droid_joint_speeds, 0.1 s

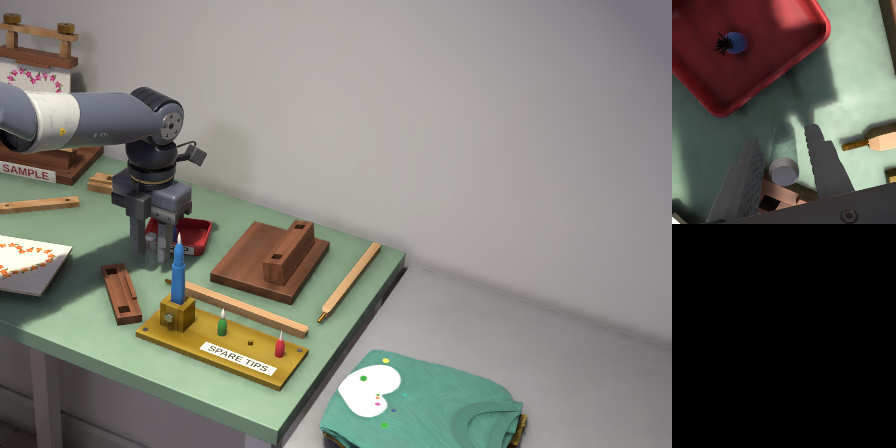R joints 11 77 28 0 75 167, 713 -127 34, 0 0 -100, 3 -100 0, 34. Torso joints 530. Camera -284 -845 850, 79 33 -52, 44 -89 11

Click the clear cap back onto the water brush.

[-0.03, -0.06, 0.12, -0.07, -0.11, 0.05, 1.00, 0.000]
